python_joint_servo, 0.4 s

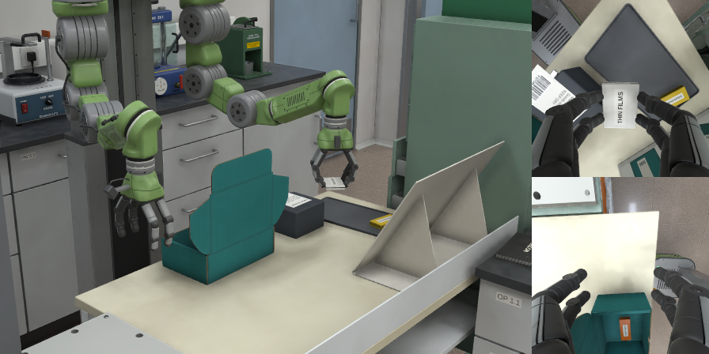R joints 17 -5 78 37 125 141 -75, 519 -332 955, 0 0 -100, -100 -6 0, 94, tips 18 -55 147, 18 55 147, -18 54 146, -18 -55 147. L joints 10 -1 58 58 115 154 -24, 527 273 941, 1 0 -100, 63 77 0, 45, tips 18 30 146, 18 -31 146, -18 -31 146, -18 30 146. Torso joints 737. Base. Camera 1780 -1162 1607, -69 65 -33, 69 73 0
right.servo_j([0.298, -0.086, 1.356, 0.641, 2.188, 2.460, -1.317])
right.gripper.move(0.094)
right.move_thumb(0.018, -0.055, 0.147)
right.move_index(0.018, 0.055, 0.147)
right.move_middle(-0.018, 0.054, 0.146)
right.move_ring(-0.018, -0.055, 0.147)
left.servo_j([0.169, -0.017, 1.019, 1.016, 2.008, 2.685, -0.419])
left.gripper.move(0.045)
left.move_thumb(0.018, 0.030, 0.146)
left.move_index(0.018, -0.031, 0.146)
left.move_middle(-0.018, -0.031, 0.146)
left.move_ring(-0.018, 0.030, 0.146)
torso.move(0.737)
base.move(0.000, 0.000, 0.000)

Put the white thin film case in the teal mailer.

right.servo_j([0.298, -0.085, 1.355, 0.642, 2.189, 2.459, -1.316])
right.move_thumb(0.018, -0.054, 0.147)
right.move_index(0.018, 0.055, 0.146)
right.move_middle(-0.018, 0.055, 0.146)
left.servo_j([-0.055, -0.216, 1.179, 1.073, 1.939, 2.758, -0.497])
left.gripper.move(0.030)
left.move_thumb(0.018, 0.009, 0.140)
left.move_index(0.018, 0.000, 0.136)
left.move_middle(-0.018, -0.001, 0.136)
left.move_ring(-0.018, 0.001, 0.136)
